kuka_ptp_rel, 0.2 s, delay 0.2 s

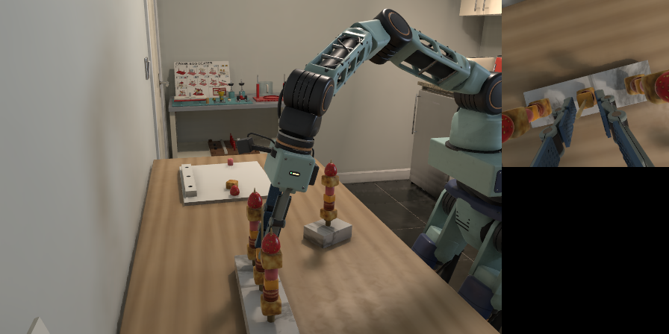R joints -9 63 46 59 -55 64 55, 664 324 132, 26 0 -97, -1 -100 0, 32. Torso joints 406. Base. Camera 793 1010 504, -14 -94 -31, -99 15 -1

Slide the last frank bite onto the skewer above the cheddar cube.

PTP_REL {A1 0.39, A2 -0.99, A3 -0.01, A4 1.88, A5 0.08, A6 -0.50, A7 0.91}
GRIP(32.6)
